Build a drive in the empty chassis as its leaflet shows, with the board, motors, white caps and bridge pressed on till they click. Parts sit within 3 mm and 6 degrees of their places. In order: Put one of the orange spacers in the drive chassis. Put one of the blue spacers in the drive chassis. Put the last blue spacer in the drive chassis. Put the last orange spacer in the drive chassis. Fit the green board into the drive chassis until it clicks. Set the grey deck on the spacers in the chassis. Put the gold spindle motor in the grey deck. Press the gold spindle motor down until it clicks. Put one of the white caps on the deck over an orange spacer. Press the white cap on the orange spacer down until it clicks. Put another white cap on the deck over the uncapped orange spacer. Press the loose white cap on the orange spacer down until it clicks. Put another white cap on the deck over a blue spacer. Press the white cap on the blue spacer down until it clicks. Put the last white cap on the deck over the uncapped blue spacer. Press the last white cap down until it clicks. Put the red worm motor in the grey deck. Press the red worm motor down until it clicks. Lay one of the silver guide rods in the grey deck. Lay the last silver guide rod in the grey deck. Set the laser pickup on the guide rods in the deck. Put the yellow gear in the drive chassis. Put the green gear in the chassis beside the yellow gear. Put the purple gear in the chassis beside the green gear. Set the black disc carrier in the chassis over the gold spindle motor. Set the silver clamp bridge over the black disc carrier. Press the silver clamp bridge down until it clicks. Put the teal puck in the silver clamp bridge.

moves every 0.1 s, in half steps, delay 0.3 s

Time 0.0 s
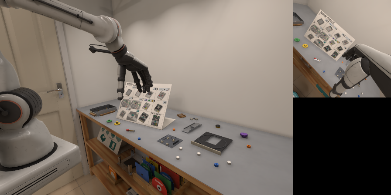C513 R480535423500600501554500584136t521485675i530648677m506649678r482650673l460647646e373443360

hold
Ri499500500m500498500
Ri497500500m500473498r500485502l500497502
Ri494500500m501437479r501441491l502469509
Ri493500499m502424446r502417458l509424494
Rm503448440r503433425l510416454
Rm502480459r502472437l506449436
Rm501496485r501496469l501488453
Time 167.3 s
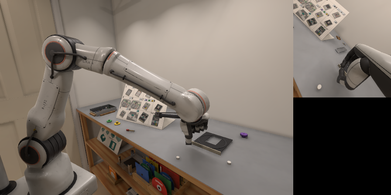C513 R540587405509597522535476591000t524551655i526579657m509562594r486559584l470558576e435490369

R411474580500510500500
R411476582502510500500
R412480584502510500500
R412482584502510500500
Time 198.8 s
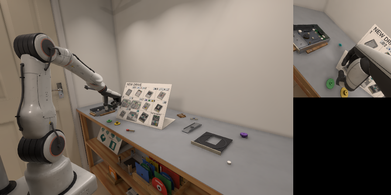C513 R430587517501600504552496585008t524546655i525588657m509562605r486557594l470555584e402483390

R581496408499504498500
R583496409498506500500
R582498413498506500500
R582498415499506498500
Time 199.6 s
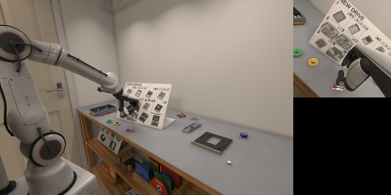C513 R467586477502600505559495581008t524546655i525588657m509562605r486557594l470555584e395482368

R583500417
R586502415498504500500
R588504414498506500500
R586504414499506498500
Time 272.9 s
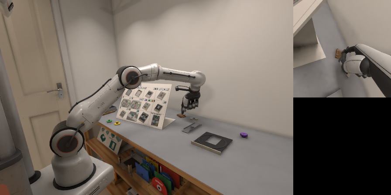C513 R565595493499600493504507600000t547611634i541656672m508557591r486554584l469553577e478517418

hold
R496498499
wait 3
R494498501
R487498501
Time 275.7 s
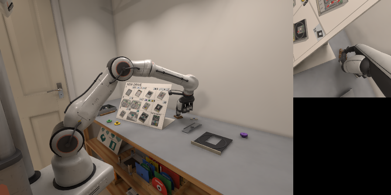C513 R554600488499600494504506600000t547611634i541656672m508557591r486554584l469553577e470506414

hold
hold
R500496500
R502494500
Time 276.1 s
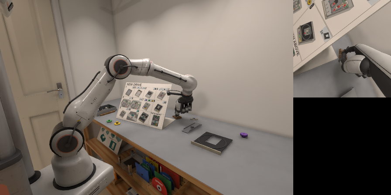C513 R552599487499600494504506600000t547611634i541656672m508557591r486554584l469553577e468504413

R502490500
R500486500
R498480500
R503476497500502500500
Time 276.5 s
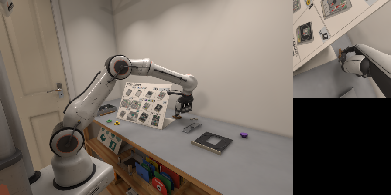C513 R553599487499600494504506600000t547611634i541656672m508557591r486554584l469553577e468505414

R526470488500514500500
R553470476500528500500
R574482464500540500500
R585494461500546500500
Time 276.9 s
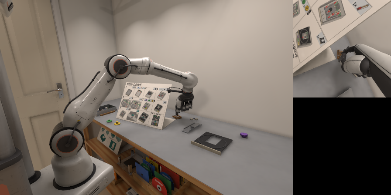C513 R554595487499600494506506600000t547611634i541656672m508557591r486554584l469553577e468504413

R576506465500542498500
R563512470501534496500
R540516479501522496500
R524518487499514498500
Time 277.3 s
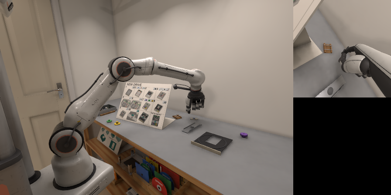C513 R570592480496600494535507593000t547611634i541656672m508557591r486554584l469553577e472507411

R509512496499506498500
hold
hold
hold
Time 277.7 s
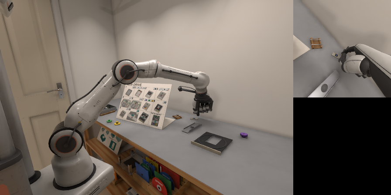C513 R578596476495600495549507587000t547611634i541656672m508557591r486554584l469553577e475510411

R491498504
R481498510
R474496514
R472498514
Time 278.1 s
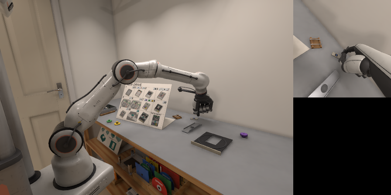C513 R578596476496600495549507587000t547611634i541656672m508557591r486554584l469553577e475510411

R481504510
R493512503
R498514500
R499512498
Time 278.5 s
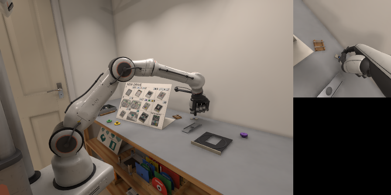C513 R573596479496600495549507587000t547611634i541656672m508557591r486554584l469553577e472507411

R498508500
R498506500
R497504497
R493500494
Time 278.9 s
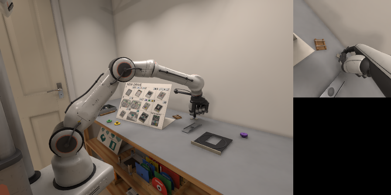C513 R573599479496600495549507587000t547611634i541656672m508557591r486554584l469553577e472507412

R490498489
R487498485
R484498480
R481496477
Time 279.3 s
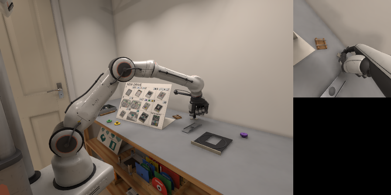C513 R573600479496600495549507587000t547611634i541656672m508557591r486554584l469553577e472507412

R479498475
R479498475
R483498477
R486496480
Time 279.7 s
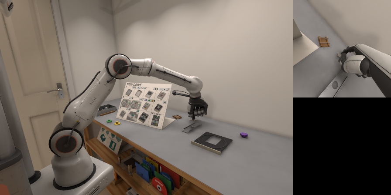C513 R569600474496600495549506587000t547611634i541656672m508557591r486554584l469553577e469504409

R489498485
R492498492
hold
R497498497
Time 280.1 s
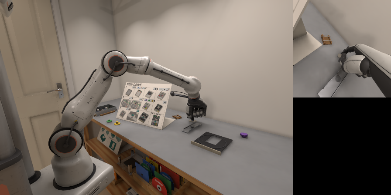C513 R566600470496600495549506587000t547611634i541656672m508557591r486554584l469553577e466501407

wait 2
R500496502
R501492504
R500488502
R498482500
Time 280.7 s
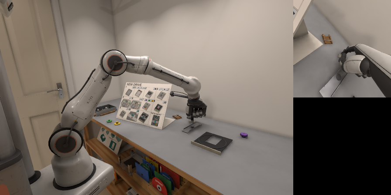C513 R566600469496600495549507587000t547611634i541656672m508557591r486554584l469553577e465500406

R498472500
R498464500
R498466500
R499474498
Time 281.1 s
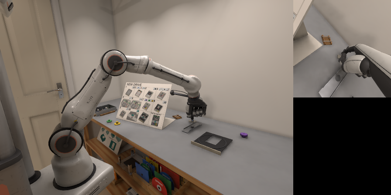C513 R566598469496600495549507587000t547611634i541656672m508557591r486554584l469553577e465500406

hold
R498496500
hold
hold
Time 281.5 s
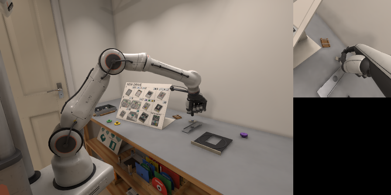C513 R566592469496600495549506587000t547611634i541656672m508557591r486554584l469553577e464499406

hold
Rt499491511i497499501m500500501
Rt495462533i490497502m500501504r500500501
Rt486410544i489495504m501502510r500501505l500500502
Rt483401530i488492504m501502510l501501504
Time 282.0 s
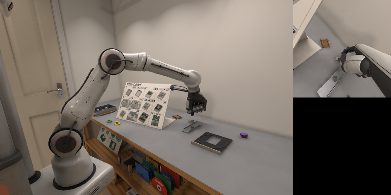C513 R566592469496600495549507587000t547611634i541656672m508557591r486554584l469553577e464499406

Rt481420506i490493502m501502508r500503507
Rt487460495i493498501m500503505r500502505l501500502
Rt493481495r500502504l501500502
hold
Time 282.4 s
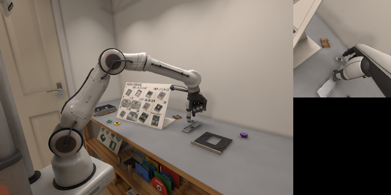C513 R566592469496600495549507587056t534528681i528651676m509559600r486554588l469554580e464499406

Rt499502500i500497501l500502503
R498496500t500511501i500492502
R498494501500498500500t500515501i500489502
R495492505502496500500t500512500i500489501
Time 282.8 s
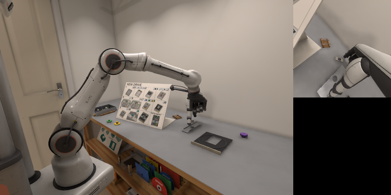C513 R566592469496600495549507587099t522486676i521649676m509562605r486557593l470554583e464499406

R493490511502494500500t500511500i500489500
R492490515502490500500t500512500i500490500
R492492517502488500500t500513500i500490500
R490496516504488501500t500511500i500490500
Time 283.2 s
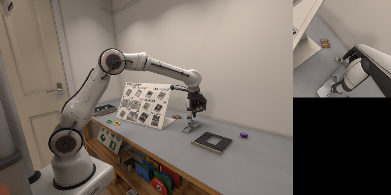C513 R566591470496600495548506588077t522501677i521636679m509562605r486557594l470556585e464499406

R490496518504488501500t500508498i500490499
R492496519501488502500t500508493i500490498
R492496519501488502500t500509486i500488489
R492496519503488503500t500507487i501487481
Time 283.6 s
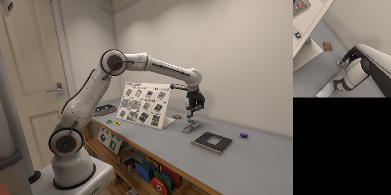C513 R564590474496600496540505591055t522516677i521622678m509562605r486557594l470556585e465500407

R490496518503488503500i502489482
R492498519503488503500t501506491i502491490
R492500519502488500500t502511493i501490497
R492498519502488500500t502511495i501489500
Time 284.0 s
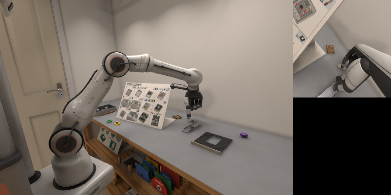C513 R563589478495600497531504595034t522528664i522604666m509562605r486557594l470556585e467502408

R490498518503488503500i501489500
R492500517503488503500t501504500i501495500
R492498517501488502500t500505500i500496500
R492500519501488502500t500498500i500499500
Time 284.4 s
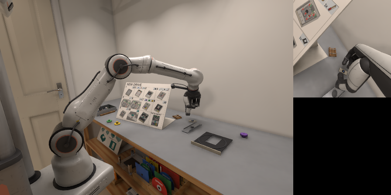C513 R561589482494600498522503597017t524538655i524592657m509562605r486557594l470556585e469504410

R492500519503488503500t500499499i501495499m500500499r500500499l500500498
R492500519503488503500t500501500i500499500m500500501r499500500l501500500
R492500519501488502500t500507500m500500501
R492500519501488502500r500500501l500500501
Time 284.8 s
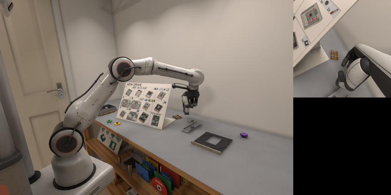C513 R559590487492600499513502599010t524543655i525586657m509562605r486557594l470556585e472507412

R492502519501488502500t500502499i500498499m500500499l500500499
R492502519501490502500t501503498i501495497m500500496r500500497l500500497
R490502518501488502500t500499500i500499500m500500501r499500500l501500500
R492502519503488503500t500501501i500502501m500500502r500500501
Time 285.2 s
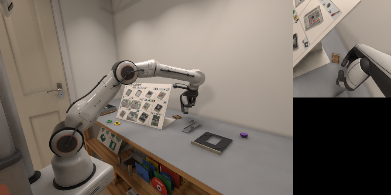C513 R558590491491600500504501600005t524547655i525585657m509562605r486557594l470556585e475511415

R492502519503488503500
R492504519501488502500
R492504519501488502500
R492504519501488502500
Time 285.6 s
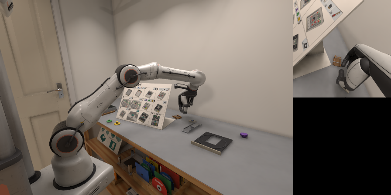C513 R556591495489599500496500600003t525548654i526583656m509561604r486557593l470556584e478516417

R492504517501490502500
R492506517501490502500
R492506515501490502500
R492506515501490502500
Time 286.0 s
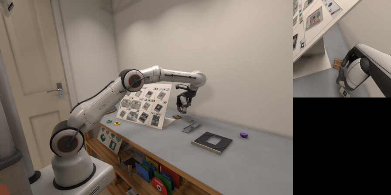C513 R554592499487599500485498599003t525549655i526585657m509561605r486557594l470556584e481521420

R492506515501490502500
R492508515500490502500
R493512513500492502500
R493512513501492502500
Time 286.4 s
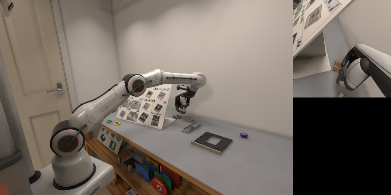C513 R553593503486599500478497597003t525549655i526585657m509561605r486557594l470556585e483527423

R493514511501494502500
R496514507500496500500
R497512503500496500500
R498508501
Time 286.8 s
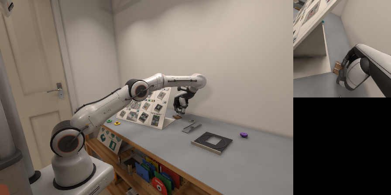C513 R552596506484599499471496596003t525549655i526585657m509561605r486557594l470556585e486534426

R498506500
R498502500
hold
hold
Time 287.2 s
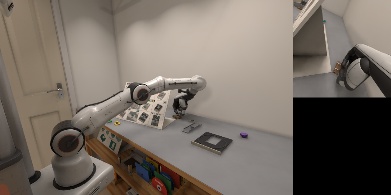C513 R551599507484599499469496595003t525549655i526585657m509561605r486557594l470556585e487538427

hold
R499506498500498500500
R501512496
R500514498500498500500
R499508498
